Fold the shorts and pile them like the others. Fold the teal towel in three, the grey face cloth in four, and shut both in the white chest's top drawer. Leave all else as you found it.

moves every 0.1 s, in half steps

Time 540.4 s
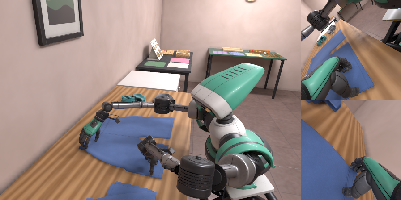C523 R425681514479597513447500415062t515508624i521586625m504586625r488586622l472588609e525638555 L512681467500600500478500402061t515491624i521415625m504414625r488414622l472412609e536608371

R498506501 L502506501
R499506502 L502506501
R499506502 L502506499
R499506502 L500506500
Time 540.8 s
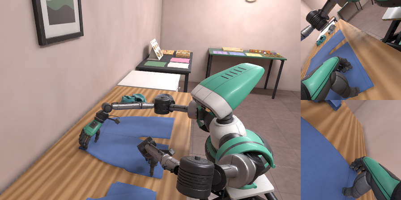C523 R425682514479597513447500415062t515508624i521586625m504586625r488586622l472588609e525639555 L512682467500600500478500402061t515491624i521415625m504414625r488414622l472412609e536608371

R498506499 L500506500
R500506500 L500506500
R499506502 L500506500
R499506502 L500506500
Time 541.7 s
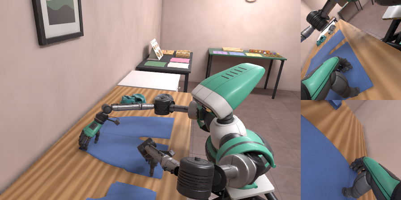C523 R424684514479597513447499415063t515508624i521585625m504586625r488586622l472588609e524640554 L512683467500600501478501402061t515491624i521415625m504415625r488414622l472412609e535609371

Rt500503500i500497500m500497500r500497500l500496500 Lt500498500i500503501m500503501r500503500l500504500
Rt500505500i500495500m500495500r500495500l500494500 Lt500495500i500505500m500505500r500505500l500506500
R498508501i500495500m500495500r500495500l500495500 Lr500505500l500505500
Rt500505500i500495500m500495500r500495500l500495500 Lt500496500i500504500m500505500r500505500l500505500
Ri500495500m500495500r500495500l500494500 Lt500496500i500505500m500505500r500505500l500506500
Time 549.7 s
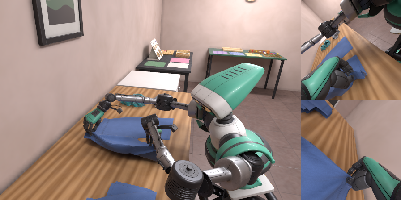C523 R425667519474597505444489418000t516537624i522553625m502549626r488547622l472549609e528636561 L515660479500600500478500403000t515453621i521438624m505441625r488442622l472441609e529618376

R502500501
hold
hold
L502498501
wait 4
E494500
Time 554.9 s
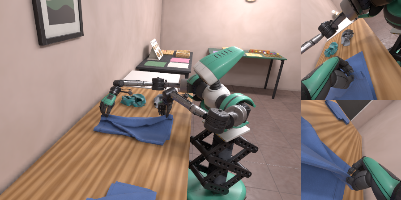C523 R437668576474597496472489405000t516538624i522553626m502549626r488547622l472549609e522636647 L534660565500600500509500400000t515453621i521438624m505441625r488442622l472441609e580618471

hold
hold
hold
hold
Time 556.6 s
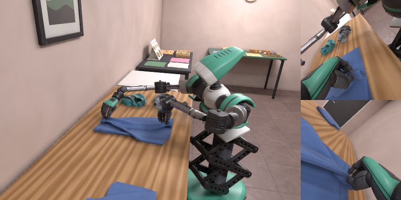C523 R436674580466590473472463412000t516538624i522554626m502549626r488547622l472549609e528647660 L534673565500600500509500400000t515453621i521438624m505441625r488442622l472441609e580619471

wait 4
R502500500
hold
R500500502
hold
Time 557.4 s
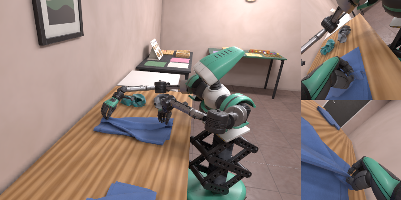C523 R436675580466590473472463412000t516538624i522554626m502549626r488547622l472549609e528647660 L534673565500600500509500400000t515453621i521438624m505441625r488442622l472441609e580619471

hold
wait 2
R500498498
R501498496 B499498500
R501500492 B498496500
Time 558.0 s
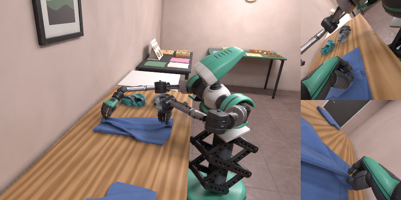C523 R436675580466590473472463411000t516538624i522554626m502549626r488547622l472549609e528647660 L534673565500600500509500400000t515453621i521438624m505441625r488442622l472441609e580619471

R500500488 B498494500
R500498484 B497492500
R499498478 B496490500
R500500476 B495488500
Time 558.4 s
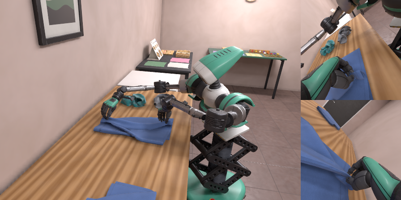C523 R436675580466590473472463411000t516538624i522554626m502549626r488547622l472549609e527647661 L535673569500600500509500400000t515453621i521438624m505441625r488442622l472441609e580619474

R500498474 B495487500
R498498469 B494486500
R497500467 B493485500
R499498465 B493485499
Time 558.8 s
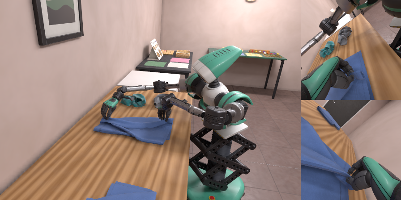C523 R436675580466590473472463411000t516538624i522554626m502549626r488547622l472549609e525647663 L535673575500600500509500400000t515453621i521438624m505441625r488442622l472441609e581619480

R499498467 B494485499
R499498467 B494485500
R499500467 B494485500
R500500470 B494486500
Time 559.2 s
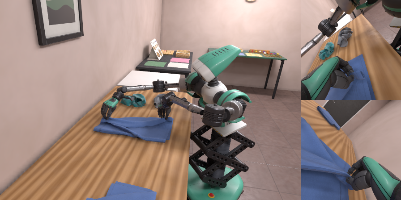C523 R436675580466590473472463412000t516538624i522554626m502549626r488547622l472549609e524647664 L535673582500600500509500400000t515453621i521438624m505441625r488442622l472441609e581619487

R500498474 B494487500
R499498476 B495488500
R499498478e494492485 B496490500
R498498484 B497492500
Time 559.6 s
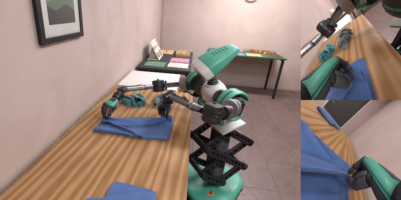C523 R436675580466590473472463412000t516538624i522554626m502549626r488547622l472549609e524646666 L536673587500600500509500400000t515453621i521438624m505441625r488442622l472441609e581619492

R498500488 B498495500
R501498492 B499497500
hold
hold
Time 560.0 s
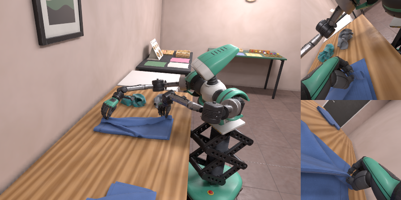C523 R436675580466590473472463412000t516538624i522554626m502549626r488547622l472549609e523645666 L536673588500600500509500400000t515453621i521438624m505441625r488442622l472441609e581619494

hold
R501502504498502502500 L506506503500496500500
R503506507496502501500 L509512507500492500500e504484501
R505510509494504501500 L513514510500490500500e504480503
R505508509494504501500 L513512510500490500500e504480503
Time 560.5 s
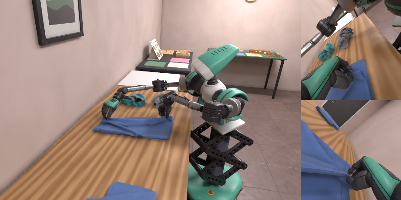C523 R437676581464589471471460413000t516538624i522554626m502549626r488547622l472549609e524647669 L537675589500600500513500401000t515453621i521438624m505441625r488442622l472441609e582616494

R505510509496504501500 L513514508500490500500
R503508507496502501500 L511514508502492500500
L507510505
R502500502 L504504503500498500500
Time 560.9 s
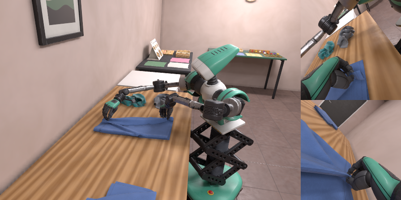C523 R437678582463588470470458415000t516538624i522554626m502549626r488547622l472549609e525648671 L539677590500600501519501402000t515453621i521438624m504441625r488442622l472441609e582615494

hold
hold
hold
Rt503531486i498484493m503492495r499504501l499503501 Lt504479488i499511496m500507497r500497500l500498501
Rt500506497i499505500m501509501r498517503l496516503 Lt501503500i500495501m499491501r499485502l499488502
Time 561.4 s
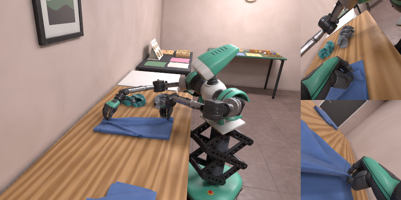C523 R437678582463588470470458415000t516538624i522554626m502550626r487548622l472550610e525648671 L539678590500600500519500402000t515453621i521438624m504441625r488442622l472440610e582615494

Rt499475501i500528501m499534501r499532502l497534501 Lt500534504i500477502m500479501r500472501l499477501
Rt499463501i499531500m500537500r499537499l502539497 Lt500545504i500471501m500475501r500471499l500475499
Rt499463500i499525499m502526497r501525497l503525496 Lt500539502i500477500m500481500l501480497
R500500500t500482499i499515498m503514497r502512498l503511497 Lt500518499i500490499m500486499r500491498l501489497
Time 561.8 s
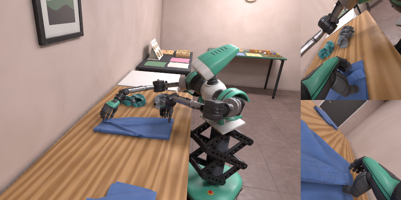C523 R437677582463588470470458415063t515507625i522584626m503586627r486587623l471590609e525648671 L539678590500600500519500402064t515493625i521411626m504416626r487411622l472412610e582615494

Rr502506499l501504499 Ll501495498
Rm500503500r501503499l501502499 Lr500499500l500497499
Lm500499500
hold
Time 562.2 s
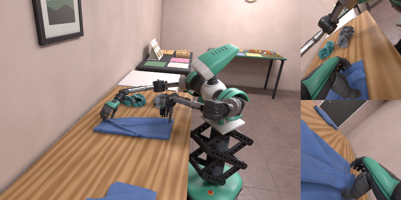C523 R437678582463588470470458415076t515501624i521592625m504592625r488592621l473591609e525648671 L539678590500600500519500402075t515498625i521408625m504408625r487408621l472407608e582615494

hold
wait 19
R500478498507500495500 L499478492
R501460496516500490500 L500456484
R501448494520500489500 L501444476
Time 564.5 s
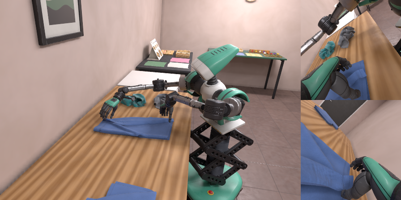C523 R437674582466590474468463413076t515501624i521592625m504592625r488592621l473590609e524645669 L539674589500600500519500402075t515498624i521408625m504408625r487408622l472406608e584614493

R503458496520500489500 L502450474500498500500
R502472498518500490500 L502458470500492500500
R502486498513500492500 L503466464500486500500
R506494499511500492500 L504472458500482500500
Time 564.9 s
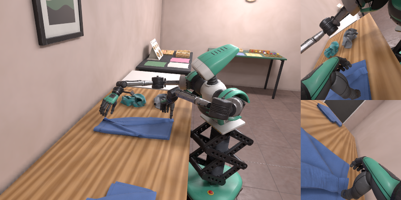C523 R438668582473595485466476409076t515501624i521592625m504592625r488592621l473590609e522638664 L539665583500600500524500403075t515498624i521408625m504408625r487408622l472406608e590611489

R508494497509502493500 L505474452500480500500
R508494497509502493500 L508476445500478500500
R511496495509502493500 L511476439500478500500e559506468
R513496494509500493500 L514476433498478500500e563510469
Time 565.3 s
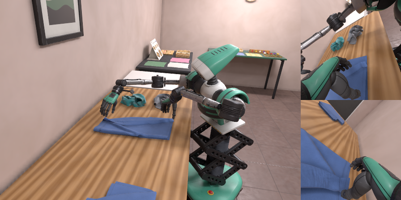C523 R440668582478597491464483408076t515501624i521592625m504592625r488592621l473590609e521636661 L541660572499600501538501407075t515498624i521408625m504408625r487408622l472406608e601610483

R515496494509500493500 L515476427498476500500
R517496496511502494500 L515478421500476500500
R517496496511502494500 L518480420500476498500
R519496495511502494500 L518482416500476498500
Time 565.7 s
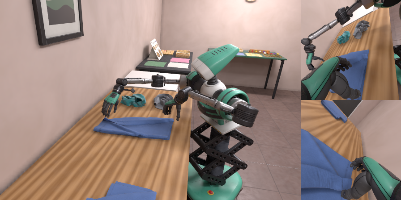C523 R443667581482598498463492408076t515501624i521592625m504592625r488592621l473590609e521634659 L544656557499600501553501415075t515498624i521408625m504408625r487408622l472406608e616613478

R521498495509502491500 L521482412498476500500
R523498493509502491500 L521484410498474500500
R523496493511500492500 L523484410498474500500
R523496493511500494500 L525486411498474500500
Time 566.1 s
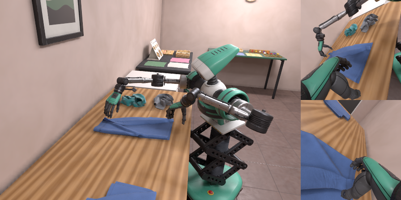C523 R447667580488599505462500408076t515501624i521592625m504592625r488592621l473590609e521632657 L548652539499600500567501426075t515498624i521408625m504408625r487408622l472406608e632619475

R523498495511502494500 L525486411498476500500
R523500495511502492500 L524488415500476498500
R523498493511500492500 L524488419500474498500
R523498493509500491500 L526490421498474500500
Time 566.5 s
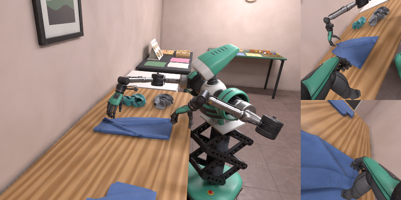C523 R452666579493599513461510408076t515501624i521592625m504592625r488592621l473590609e521630654 L553650521500600501579501439075t515498624i521408625m504408625r487408622l472406608e645627475

R525500494509502493500 L525490425498474500500
R525502496509502493500 L526490429498472500500
R525502496509502493500e501488496 L526490433498470500500
R525504496507502493500 L526490435500470498500e533524511
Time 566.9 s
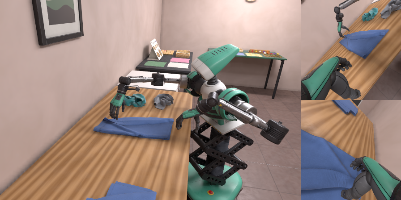C523 R457667578498598519461517410076t515501624i521592625m504592625r488592621l473590609e521628653 L558648507499600500589501455075t515498624i521408625m504408625r487408622l472406608e654634478

R527504496507502495500 L527492437500470498500e533518511
R529506496507502495500 L529492438500470500500
R529512498507502495500 L531496440498470500500
R527508496507502495500 L527492441498472500500
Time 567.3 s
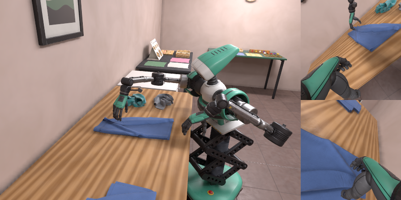C523 R463668577502597524460523411076t515501624i521592625m504592625r488592621l473590609e521628653 L563647494499600500597501475075t515498624i521408625m504408625r487408622l472406608e660638480

R529510496507502495500 L528492445498472500500
R529510496507502493500 L528494447500474500500
R529512498507502493500 L530494450500474500500
R529510496507502495500 L527496451500474498500
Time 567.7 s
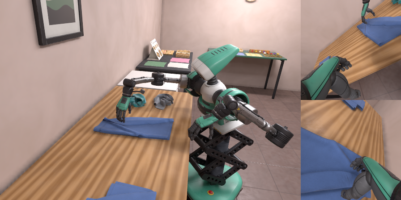C523 R469670577506596529460529413076t515501624i521592625m504592625r488592621l473590609e521628653 L569646483499600500600501494075t515498624i521408625m504408625r487408622l472406608e664642483

R527512498507502497500 L527496453500474498500
R527510498507502495500 L527498455500476500500
R525510498 L526498459498480500500
R517506496503500496500 L516498474498488500500
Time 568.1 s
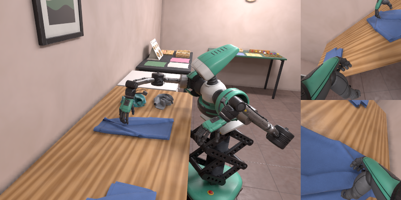C523 R474673576509594532460533415076t515501624i521592625m504592625r488592621l473590609e521628653 L574645474500600500599500510075t515498624i521408625m504408625r487408622l472406608e667645485

L505498491e508496503
hold
hold
hold
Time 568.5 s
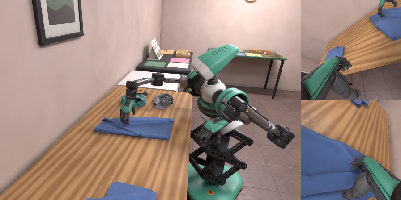C523 R475673576510594533460534415076t515501624i521592625m504592625r488592621l473590609e521628653 L575645473500600500599500512075t515498624i521408625m504408625r487408622l472406608e668644485

R503500508500492500500
R504502517500482500500
R505504523500476502500
R505504523500474502500
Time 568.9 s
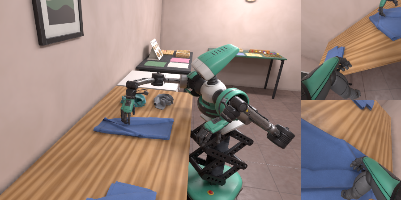C523 R475674579507594534469534411076t515501624i521592625m504592625r488592621l473590609e521629656 L575645473500600500599500512075t515498624i521408625m504408625r487408622l472406608e667644485

R504504525500472500500
R505504523500472500500
R505504523500474500500
R503502519500478500500e502498516
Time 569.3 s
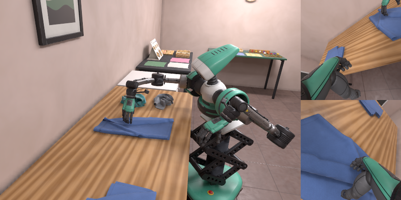C523 R476675583499594534486534407076t515501624i521592625m504592625r488592621l473590609e521631660 L575645473500600500599500512075t515498624i521408625m504408625r487408622l472406608e667644485

R502502512500486500500
hold
hold
hold
hold
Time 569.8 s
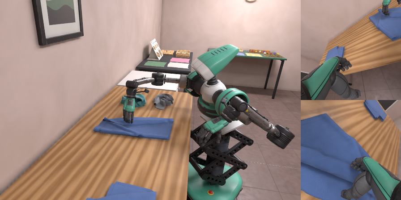C523 R476675585497594534492534406076t515501624i521592625m504592625r488592621l473590609e521630661 L575645473500600500599500512075t515498624i521408625m504408625r487408622l472406608e667644485

R500504502
R500508500
R500510500
R500510500
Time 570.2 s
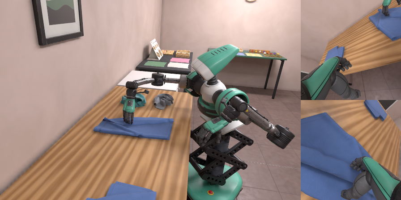C523 R476676585497594534492534406076t515501624i521592625m504592625r488592621l473590609e521631661 L575645473500600500599500512075t515498624i521408625m504408625r487408622l472406608e667644485

R500510500
R500508500
R500508500500500498500
R500508500
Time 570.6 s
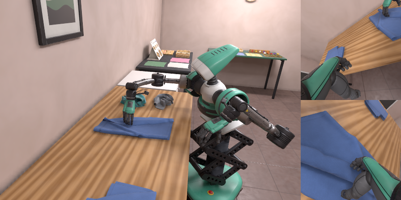C523 R476679585498594534492534406076t515501624i521592625m504592625r488592621l473590609e521632661 L575645473500600500599500512075t515498624i521408625m504408625r487408622l472406608e667644485

R500510500
hold
R500500500
Rm500501500
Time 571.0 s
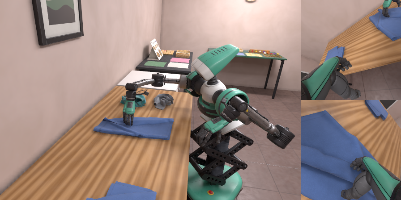C523 R476679585498594534492534406075t515501624i521591625m504591625r488592621l473590609e521632661 L575645473500600500599500512075t515498624i521408625m504408625r487408622l472406608e667644485

hold
Ri500501501m500502500
hold
hold
R502500502
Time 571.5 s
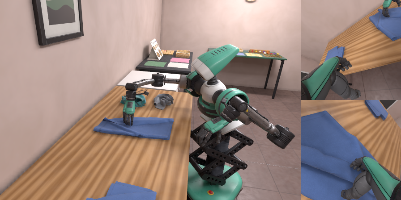C523 R476679585498594534492534406075t515501624i521591626m504592625r488592621l473590609e521632661 L575645473500600500599500512075t515498624i521408625m504408625r487408622l472406608e667644485

R501500510
R499500518i500501499m501501500
R501500524i500501499
R500500526
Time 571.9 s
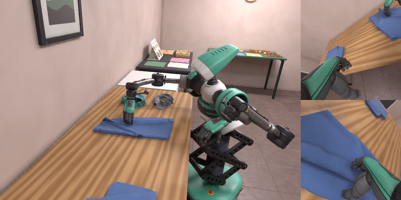C523 R476679588498594534492534406077t515501624i521593625m505593625r488592621l473590609e521633664 L575645473500600500599500512075t515498624i521408625m504408625r487408622l472406608e667644485

R500500526i500499500
R498500528m500499500
R498500528502500502500m499499500
R500500530i500498500
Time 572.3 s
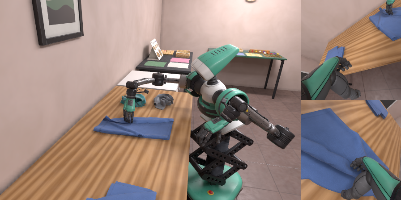C523 R476679594497594534492534406077t515501624i521593625m504593625r488592621l473590609e522633668 L575645473500600500599500512075t515498624i521408625m504408625r487408622l472406608e667644485

R500500528
R498500528
R499500524m500499500
R499500522
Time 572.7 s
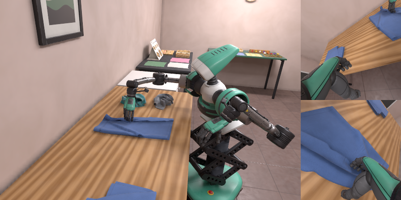C523 R476679599497594534492534406076t515501624i521592625m504592625r488592621l473591609e524633673 L575645473500600500599500512075t515498624i521408625m504408625r487408622l472406608e667644485

Ri500499501m500499501
R501500506
hold
Rm500499500
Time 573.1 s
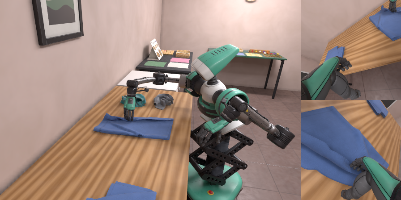C523 R476679600497594534492534406076t515501624i521591626m504592626r488592621l473591609e524633674 L575645473500600500599500512075t515498624i521408625m504408625r487408622l472406608e667644485

hold
Rm500499500
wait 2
Ri500500499
hold
R500500502
R499500510m500499499
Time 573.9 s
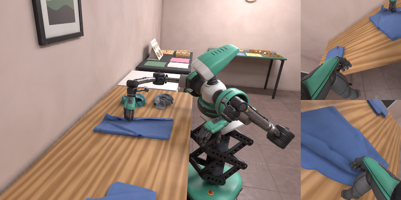C523 R476679600497594535492534406075t515501624i521591625m504592626r488592621l473591609e524633674 L575645473500600500599500512075t515498624i521408625m504408625r487408622l472406608e667644485

R499500520i501501500
R498500528
R498500530
R498500530
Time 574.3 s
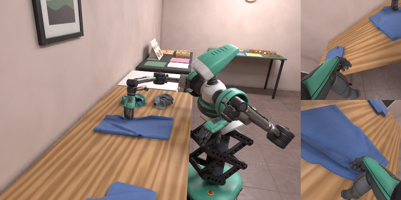C523 R475679605497594535492534406075t515501624i522592625m504591625r488592621l473591609e525634677 L575645473500600500599500512075t515498624i521408625m504408625r487408622l472406608e667644485

R500500528m500501500
R500500530i500500501m500501501e509494522
R500500530i499500501
R499498532
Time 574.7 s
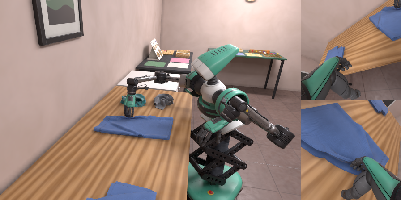C523 R475679611497594535492534406076t515501624i521592626m504592626r488592621l473591608e527633682 L575645473500600500599500512075t515498624i521408625m504408625r487408622l472406608e667644485

R499498532
R499496532
R500492530
R500486530
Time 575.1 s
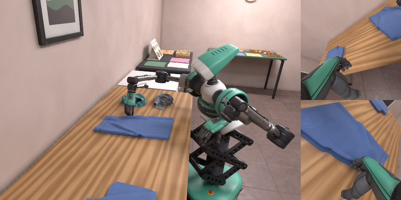C523 R475678618497594535492534406076t515501624i521592626m504592626r488592621l473591608e529633686 L575645473500600500599500512075t515498624i521408625m504408625r487408622l472406608e667644485

R498480528
R499478522
R499476518
R500474516
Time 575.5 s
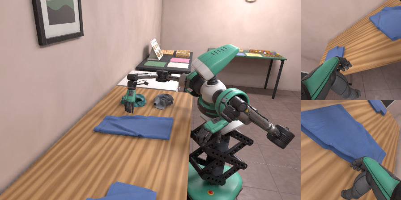C523 R475674622497594535492534406076t515501624i521592626m504592626r488592621l473591608e531632689 L575645473500600500599500512075t515498624i521408625m504408625r487408622l472406608e667644485

R500472514
R501472510
R501474508
R501474506
